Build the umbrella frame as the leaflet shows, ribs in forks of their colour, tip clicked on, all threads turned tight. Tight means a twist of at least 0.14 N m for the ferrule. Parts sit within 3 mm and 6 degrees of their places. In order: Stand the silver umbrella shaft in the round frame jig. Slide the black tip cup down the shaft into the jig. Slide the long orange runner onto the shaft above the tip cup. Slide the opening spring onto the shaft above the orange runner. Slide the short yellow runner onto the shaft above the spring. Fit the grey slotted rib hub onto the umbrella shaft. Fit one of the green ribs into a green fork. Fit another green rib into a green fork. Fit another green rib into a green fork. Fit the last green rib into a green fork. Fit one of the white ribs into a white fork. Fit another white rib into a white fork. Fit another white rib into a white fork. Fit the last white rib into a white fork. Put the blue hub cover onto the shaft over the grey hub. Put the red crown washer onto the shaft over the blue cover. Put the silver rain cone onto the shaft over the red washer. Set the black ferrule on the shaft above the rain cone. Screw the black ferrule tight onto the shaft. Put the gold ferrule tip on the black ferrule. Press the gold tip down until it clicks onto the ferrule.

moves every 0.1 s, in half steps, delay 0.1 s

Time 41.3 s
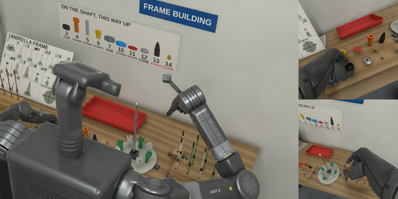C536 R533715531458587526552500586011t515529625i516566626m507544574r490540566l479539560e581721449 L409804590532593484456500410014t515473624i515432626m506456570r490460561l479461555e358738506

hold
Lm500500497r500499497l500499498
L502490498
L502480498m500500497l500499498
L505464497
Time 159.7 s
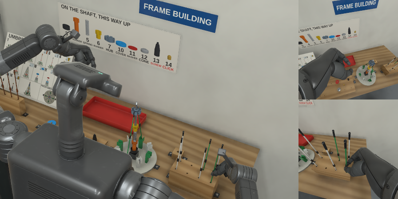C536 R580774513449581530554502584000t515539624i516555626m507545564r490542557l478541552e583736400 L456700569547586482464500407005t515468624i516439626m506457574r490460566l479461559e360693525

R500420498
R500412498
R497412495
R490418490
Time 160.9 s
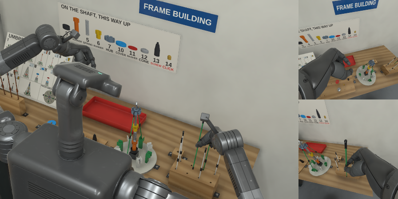C536 R557731509450581530554502584000t515539624i516555626m507545564r490542557l478541552e589725404 L456700569547586482464500407005t515468624i516439626m506457574r490460566l479461559e360693525

R427498544497498493500t502509497
R436518558496498491500
R445538568496500489500
R449546575497500485500
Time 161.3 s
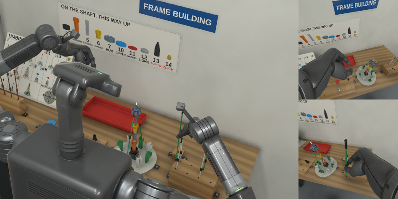C536 R541731518453584528554501584000t515539624i516555626m507545564r490542557l478541552e586731425 L456700569547586482464500407005t515468624i516439626m506457574r490460566l479461559e360693525

R451552577495500485500
R451552575495500485500
R451552575495500485500
R451552575495500485500
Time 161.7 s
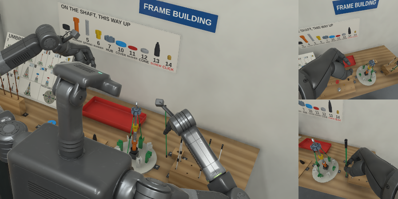C536 R530742535463589525553499584000t515539624i516555626m507545564r490542557l478541552e576736444 L456700569547586482464500407005t515468624i516439626m506457574r490460566l479461559e360693525

R454548572497502485500e449504567
R455546566499502485500e450502561
R460538553498500489500
R465532540499500494500
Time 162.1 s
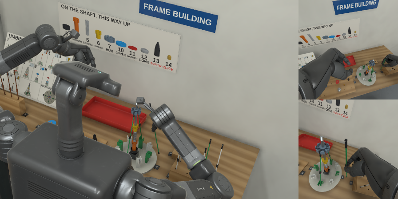C536 R520753551473594522554495584000t515539624i516555626m507545564r490542557l478541552e565738460 L456700569547586482464500407005t515468624i516439626m506457574r490460566l479461559e360692525

R474518525
R484510509
R494504501500500500500
hold
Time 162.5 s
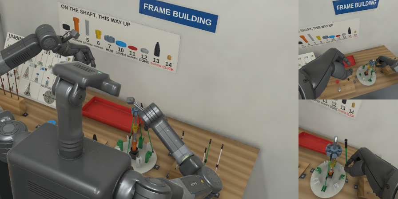C536 R514758557476595522553494584000t515539624i516555626m507545564r490542557l478541552e559739465 L456700569547586482464500407005t515468624i516439626m506457574r490460566l479461559e360693525

hold
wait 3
R503496497
hold
hold
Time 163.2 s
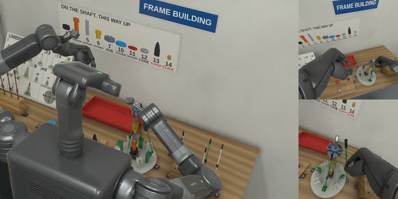C536 R514758557476595521553494584000t515539624i516555626m507545564r490542557l478541552e559739465 L456700569547586482464500407005t515468624i516439626m506457574r490460566l479461559e360693525

hold
R503498497500498500500
R502498498500496500500
R500498500500496502500
R496500501
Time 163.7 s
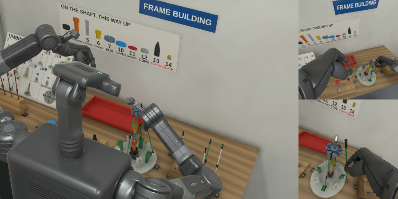C536 R514758557476595521552494585000t515539624i516555626m507545564r490542557l478541552e559739465 L456700569547586482464500407005t515468624i516439626m506457574r490460566l479461559e360693525

R493502503502498502500
R491504502
R492504500
R492504500
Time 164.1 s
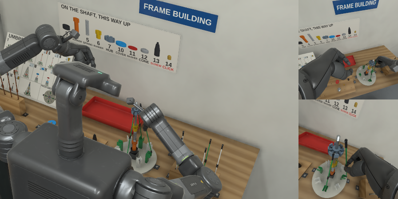C536 R513759558474594521551495586000t515539624i516555626m507545564r490542557l478541552e558739465 L456700569547586482464500407005t515468624i516439626m506457574r490460566l479461559e360693525

R496506499
R500508498
R503510497
R505510497
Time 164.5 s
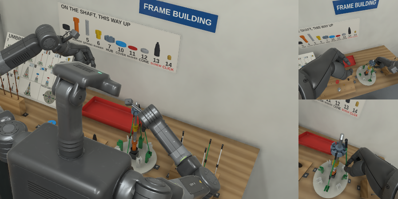C536 R511761558474594521551495586000t515539624i516555626m507545564r490542557l478541552e557740466 L456700569547586482464500407005t515468624i516439626m506457574r490460566l479461559e360693525

R505510497
R503510497
R503508497
R503508497
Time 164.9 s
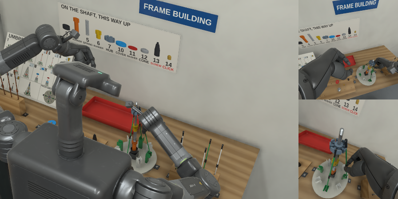C536 R512763558474594521551495586000t515539624i516555626m507545564r490542557l478541552e557741465 L456700569547586482464500407005t515468624i516439626m506457574r490460566l479461559e360693525

R503508497
R503510497
R501510496
R501510496
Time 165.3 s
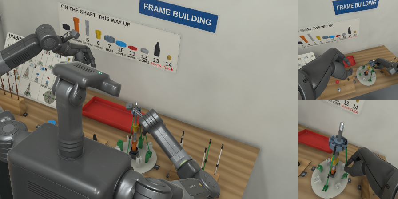C536 R512766558474594521551495586000t515539624i516555626m507545564r490542557l478541552e557742464 L456700569547586482464500407005t515468624i516439626m506457574r490460566l479461559e360693525

R500506498
R502504498
hold
hold
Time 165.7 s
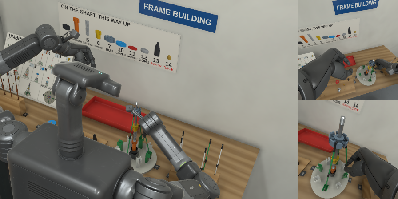C536 R512768558474594521551495586000t515539624i516555626m507545564r490542557l478541552e557743463 L456700569547586482464500407005t515468624i516439626m506457574r490460566l479461559e360693525

hold
Rt501505499i501494499
Rt500501500i500499500
Rt500499500i500501500
Rt500499499i500502499
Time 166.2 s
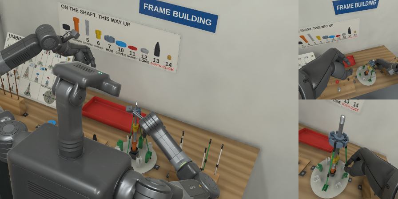C536 R512768558474594521551495586000t515539625i516555626m507545564r490542557l478541552e557743463 L456700569547586482464500407005t515468624i516439626m506457574r490460566l479461559e360693525

Rt500498499i500502499
Rt500498500i499503500
Rt500495500i499505500m500500502r500500502l500500502
Rr500499504l500500503
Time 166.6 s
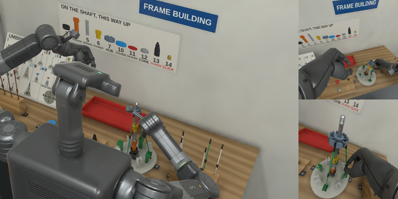C536 R513768558474594521551495586000t515537624i516558626m507545564r490542557l478541552e557743463 L456700569547586482464500407005t515468624i516439626m506457574r490460566l479461559e360693525

Rm500497505r500499503l500499503
Ri500501500m500498505r501497504l501498505
Rm500500503r501498504
Rm499500502l501499503
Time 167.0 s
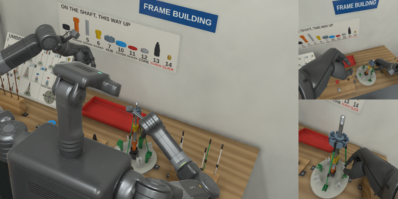C536 R512768558474594521551495586004t515533624i515561626m507542569r490540561l478540556e557743463 L456700569547586482464500407005t515468624i516439626m506457574r490460566l479461559e360693525

R501496496m499500502r500500502l500500502
R503490495l500500501
R508482493m500500502r499501501
R517468489m500501502e519482498
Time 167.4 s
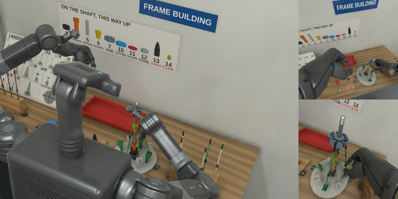C536 R513767557474594521551495586005t515532624i516562626m506542572r491539565l478539559e557743463 L456700569547586482464500407005t515468624i516439626m506457574r490460566l479461559e360693525

R528456482r500501501
R546448475498498500500
R560440470496496499500
R573434465494496499500
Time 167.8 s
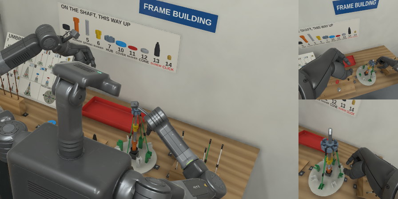C536 R518759554474594520550495586005t515532624i516562626m506543574r490540566l478539559e563739461 L456700569547586482464500407005t515468624i516439626m506457574r490460566l479461559e360693525

R578432461495496497500
R580434460495496497500
R580442460495496497500e549458463
R586454461497496497500
